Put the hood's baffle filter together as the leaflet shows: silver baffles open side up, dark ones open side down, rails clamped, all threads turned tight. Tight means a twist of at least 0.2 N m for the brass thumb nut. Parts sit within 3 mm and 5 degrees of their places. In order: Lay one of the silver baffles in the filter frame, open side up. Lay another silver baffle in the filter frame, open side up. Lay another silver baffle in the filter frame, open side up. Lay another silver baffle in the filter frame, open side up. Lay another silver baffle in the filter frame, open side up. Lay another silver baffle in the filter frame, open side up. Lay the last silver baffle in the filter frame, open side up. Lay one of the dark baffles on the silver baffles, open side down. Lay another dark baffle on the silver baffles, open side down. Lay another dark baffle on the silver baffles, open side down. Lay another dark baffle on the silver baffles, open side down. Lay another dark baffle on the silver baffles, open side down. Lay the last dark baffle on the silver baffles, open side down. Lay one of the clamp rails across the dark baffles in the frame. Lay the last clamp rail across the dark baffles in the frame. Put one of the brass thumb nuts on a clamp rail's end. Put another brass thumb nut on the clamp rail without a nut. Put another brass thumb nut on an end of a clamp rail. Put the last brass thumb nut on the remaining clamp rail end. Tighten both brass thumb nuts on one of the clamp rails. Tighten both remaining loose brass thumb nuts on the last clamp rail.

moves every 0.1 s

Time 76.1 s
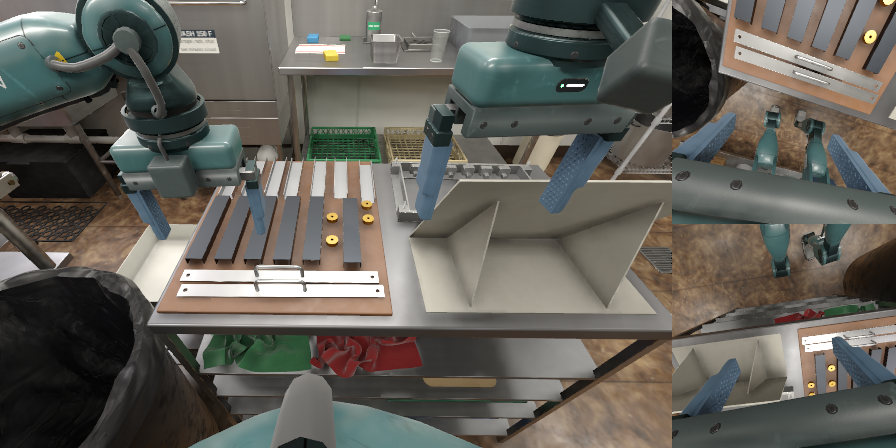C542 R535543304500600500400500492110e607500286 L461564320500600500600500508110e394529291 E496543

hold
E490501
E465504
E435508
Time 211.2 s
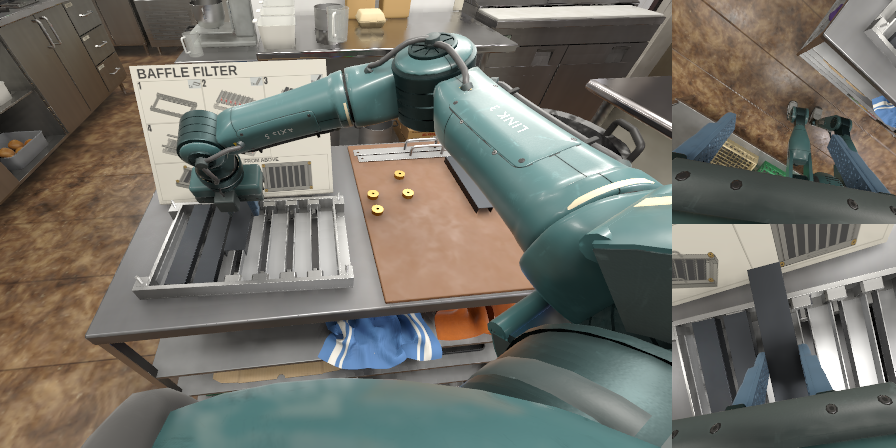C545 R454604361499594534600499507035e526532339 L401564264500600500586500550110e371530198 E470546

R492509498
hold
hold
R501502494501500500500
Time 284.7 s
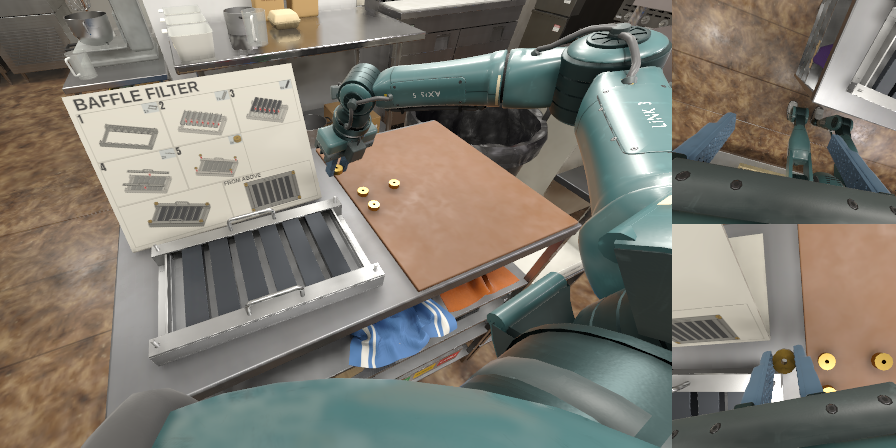C545 R497599388481594529584500554024e572530338 L401563264500600500586500550110e371529197 E470546

R453499470
R452499469500498500500
R452499470500497500500e464495506
R453499470e463494504
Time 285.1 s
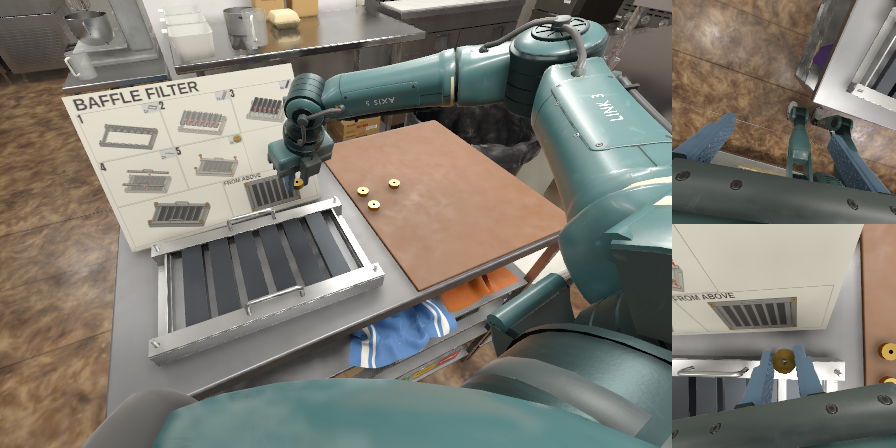C545 R477599375481594528582500557024e557528341 L401563264500600500586500550110e371529197 E470546

R453499470500498500500
R452499469500498501500
R453500469500498501500
R453500469500498500500
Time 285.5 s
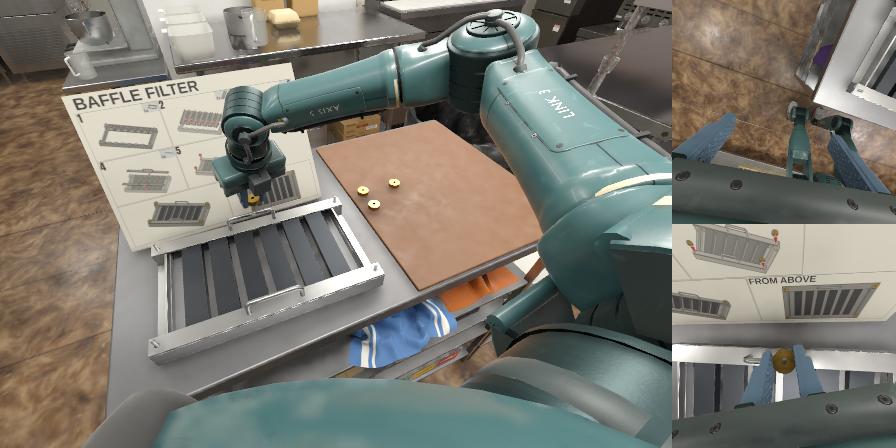C545 R456598362480594527580500559024e540528341 L401562264500600500586500550110e371529197 E470546

R452499469500497500500
R453500470e453499489
R453502470500498500500
R454505470500498501500
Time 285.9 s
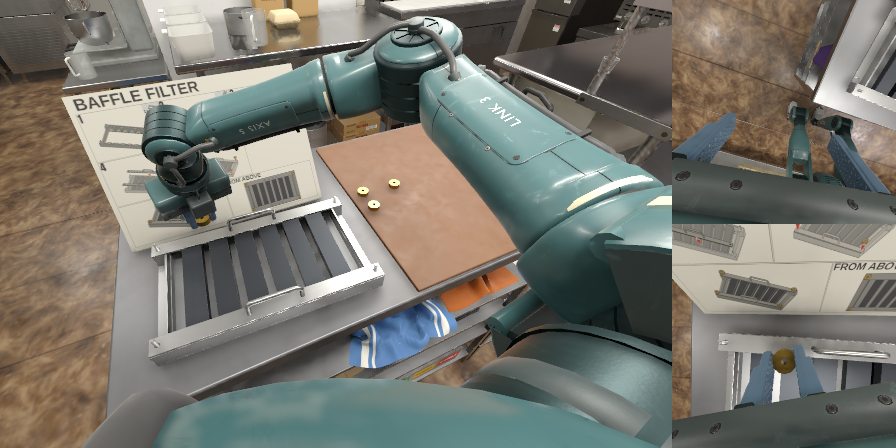C545 R435599349479594527578500562024e519528337 L401563264500600500586500550110e371529197 E470546

R456508471500498501500
R465507477500498501500
R475505483
R488502493
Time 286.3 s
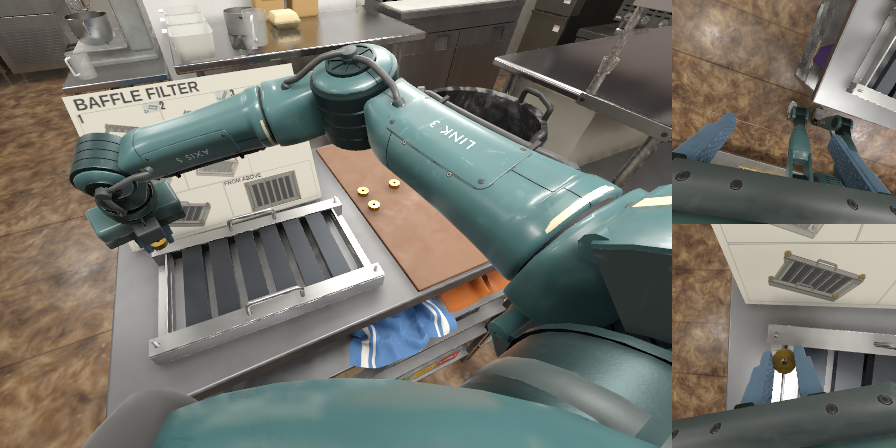C545 R420602338478594526577500564024e505532329 L401563264500600500586500550110e371529197 E470546

R497501498
hold
hold
R495501506
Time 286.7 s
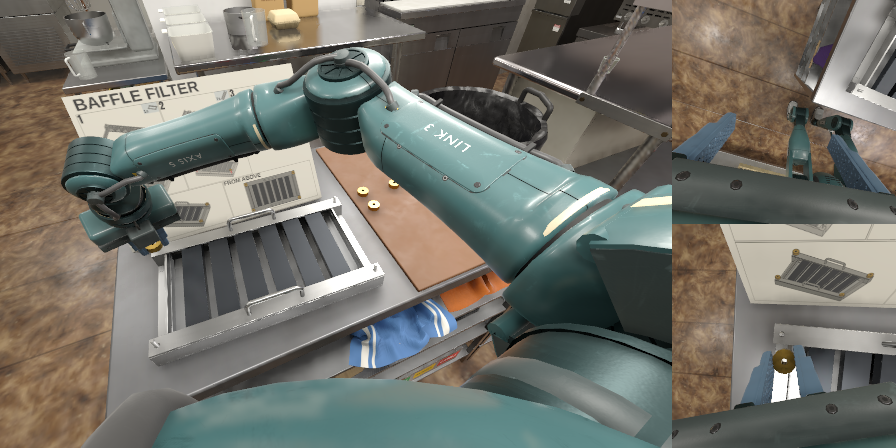C545 R419602338478594526577501564024e504533329 L401563264500600500586500550110e371529197 E470546

R490503512500499499500
R489504512
R492504509501500500500
R495504506
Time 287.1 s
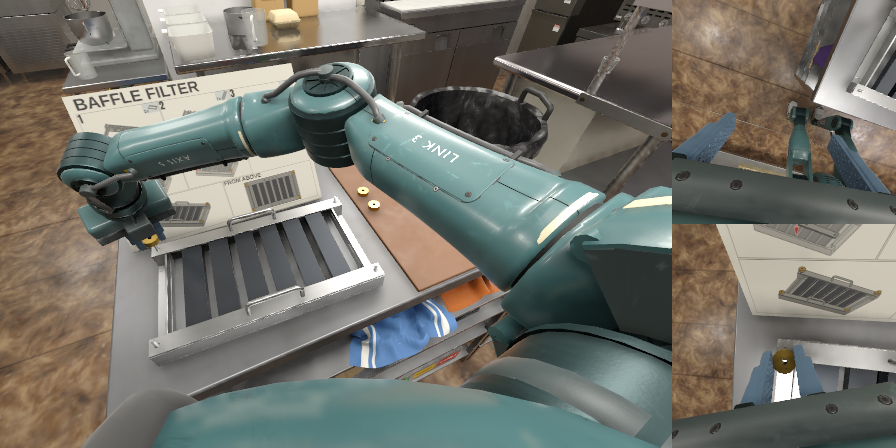C545 R415604342479594526576500564024e500536326 L401563263500600500586500550110e371529197 E470546

R497504504
R498502502
hold
hold
hold
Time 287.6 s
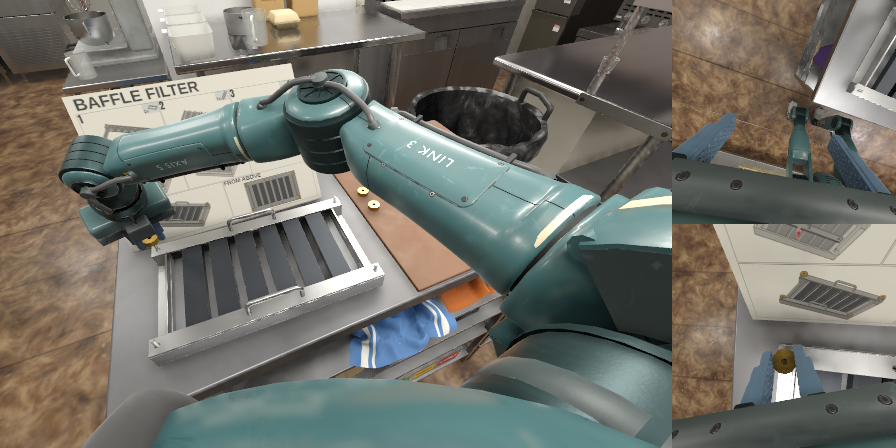C545 R414605343478594526576500564024e499537325 L401563264500600500586500550110e371529197 E470546

R500501500
R501503500
R501505500
R500506500
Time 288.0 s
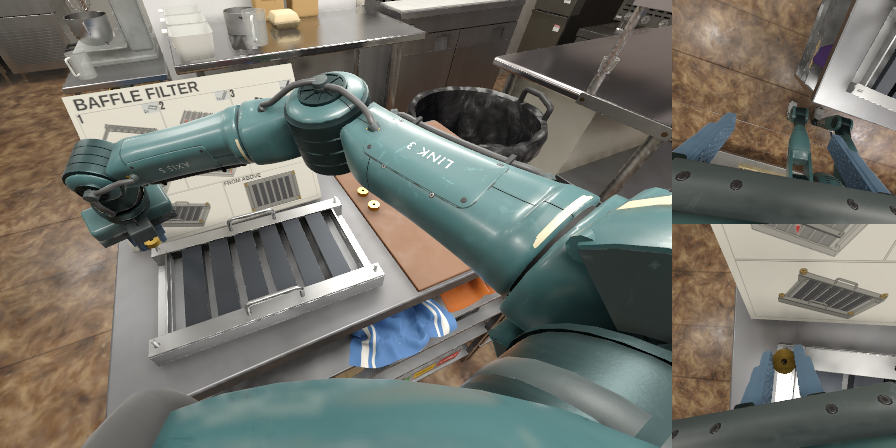C545 R414606344478594526577500564024e499537325 L401563264500600500586500550110e371529197 E470546

R500506500
R500506500
R500505500
hold
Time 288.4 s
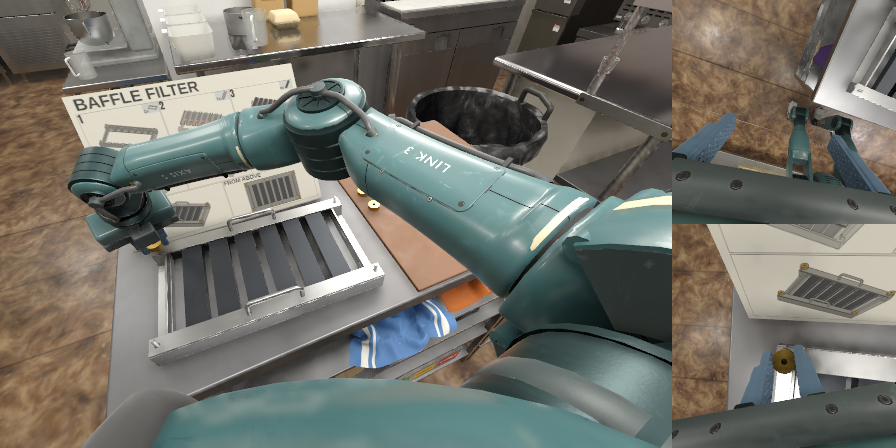C545 R414609343478594527576500564024e499539325 L401563263500600500586500550110e371529197 E470546

R500501500
hold
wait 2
R500500500500500500514
hold
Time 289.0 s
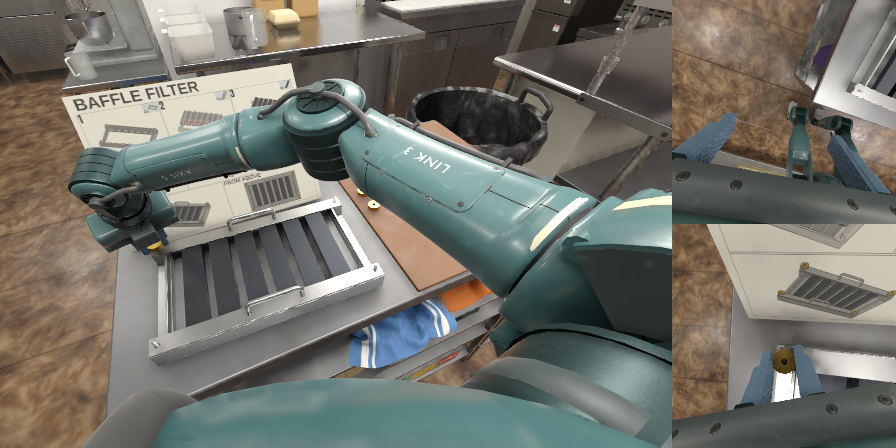C545 R414609344478594527576499564026e499539325 L401563264500600500586500550110e371529197 E470546

hold
hold
R500496500
R500490500
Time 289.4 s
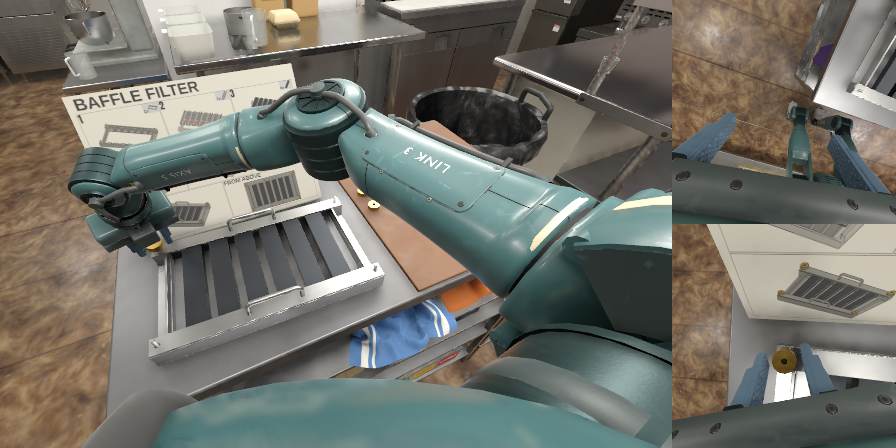C545 R414608343478594527576499564038e499538325 L401563263500600500586500550110e371529197 E470546

R502483501
R506477502
R518478508500501500500
R534488516499502500500
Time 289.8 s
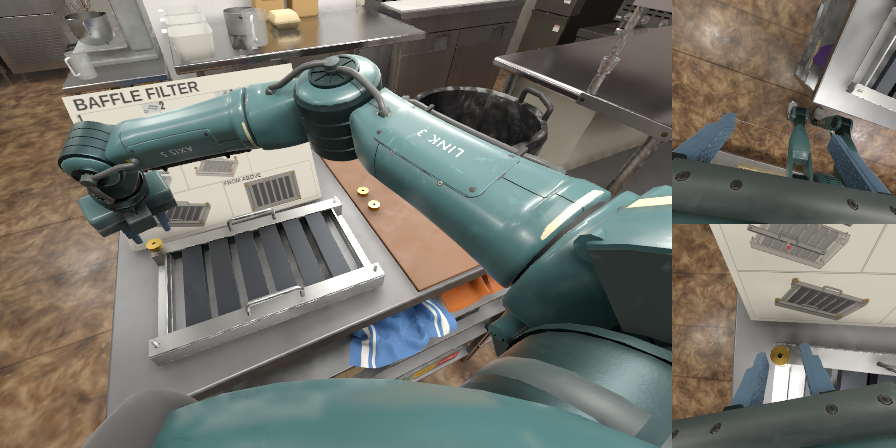C545 R418600345478594527577499564038e503533328 L401563264500600500586500550110e371529197 E470546

R545496522499502500500
R548500523500502500500
R548500523500503500500
R548500522500503499500e544491513
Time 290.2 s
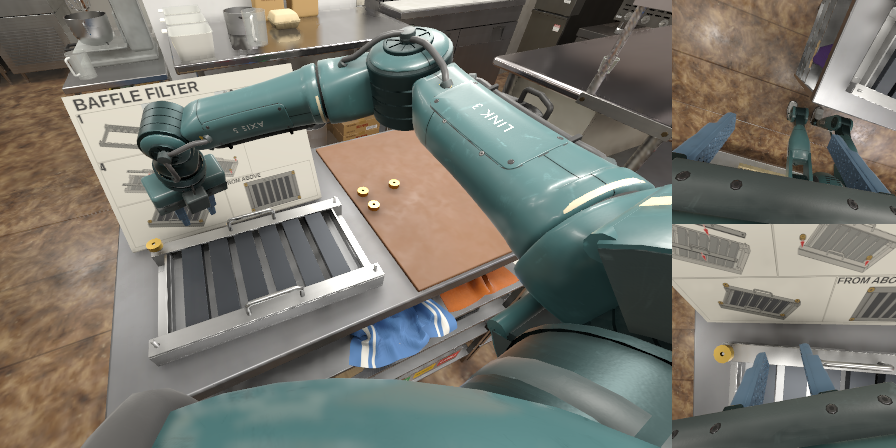C545 R438599354479594527579500561038e522530338 L401563264500600500586500550110e371529197 E470546

R549500523500502499500
R549500523500502500500
R549501523500503500500
R548500523500503499500
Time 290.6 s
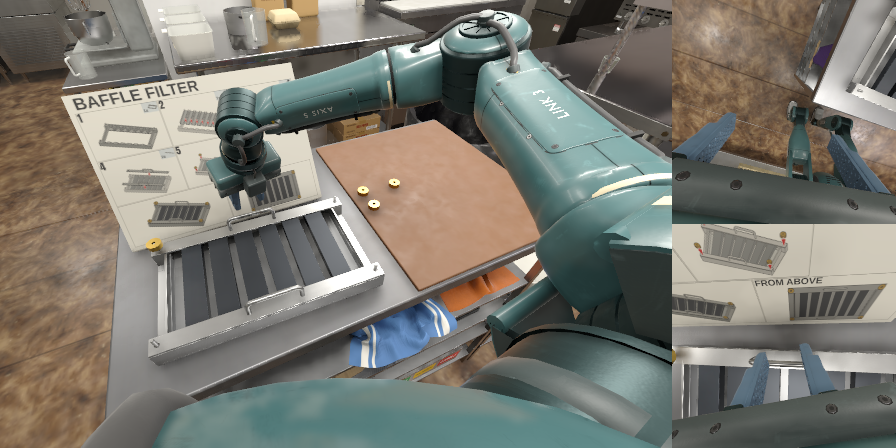C545 R459598364480594528581500558038e542528341 L401562263500600500586500550110e371529197 E470546

R548500523499502499500
R549500523499502500500
R549501522500503500500e539499495
R549501522
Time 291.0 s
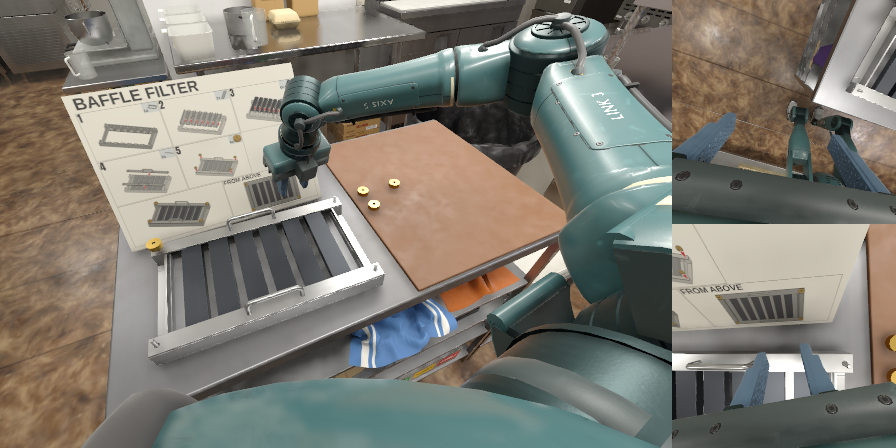C545 R481599374481594529584500555038e561528340 L401563264500600500586500550110e371529197 E470546

R547501523500502499500
R549503523500503499500
R548506522500503500500
R547510522500502500500
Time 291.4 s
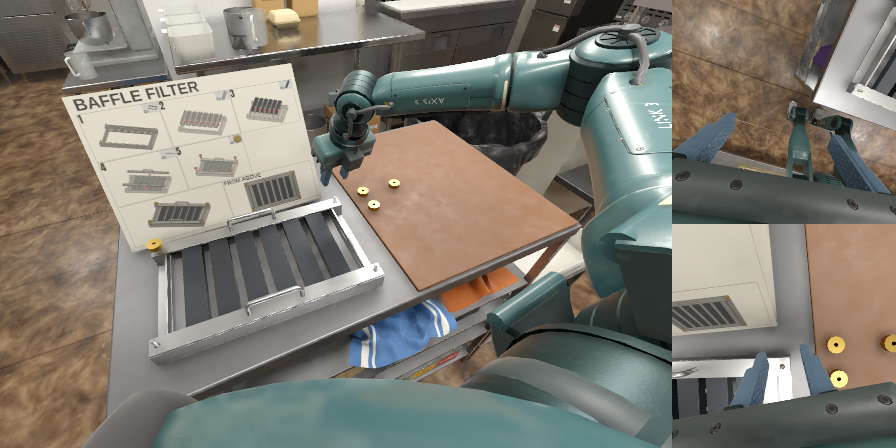C545 R502600384482594529585500552038e577530336 L401563263500600500586500550110e371529197 E470546

R540511519500502500500
R530509514e514501493
R518505509
R507502504
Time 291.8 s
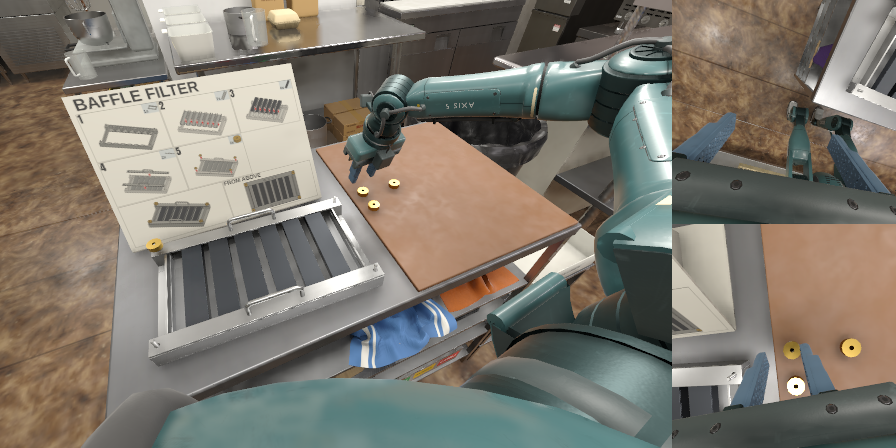C545 R515604390482594529586500551038e584532333 L401563263500600500586500550110e371529197 E470546

R501501500500501499500
hold
hold
R501510502
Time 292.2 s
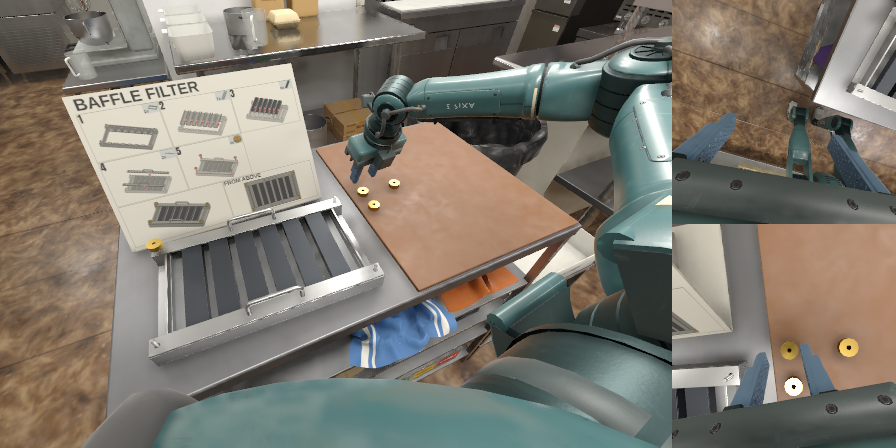C545 R515604390483594530587500550038e583532333 L401563264500600500586500550110e371529197 E470546

R502521504
R502525503
R501523502
R500519501
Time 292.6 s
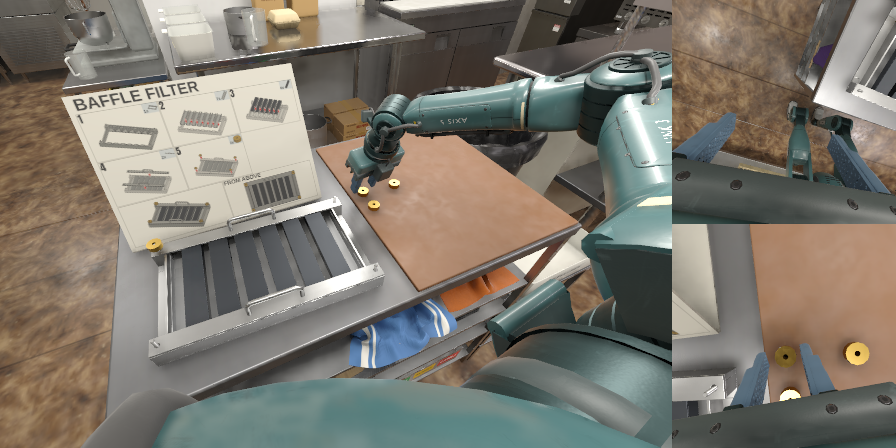C545 R516614392484594529587499550038e581535334 L401563264500600500586500550110e371529197 E470546

R500516501
R500509500
R500503500
R500502500500500500462
